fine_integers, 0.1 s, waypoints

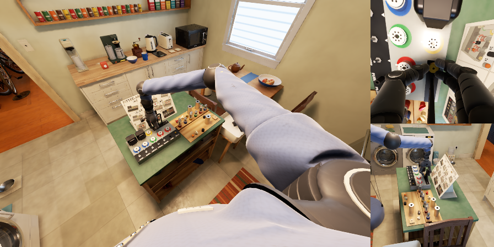R 834 40 929, 0 0 -100, 90 44 0, 12, tips 0 -18 176, 15 15 178, -15 17 178. Base. Head -17 49. Camera 150 -11 1718, 62 -20 -76, -29 -96 1
83443,3990,92865,-16674,-26593,-20,1169,0,-1797,17599,1517,1495,17761,-1517,1749,17780,0,0,0,-2944,8472

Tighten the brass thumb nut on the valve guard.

83502,4124,92918,-23123,-21222,-5,11,0,-519,17093,1517,645,17454,-1517,658,17362,-3,8,-1,-2900,8459
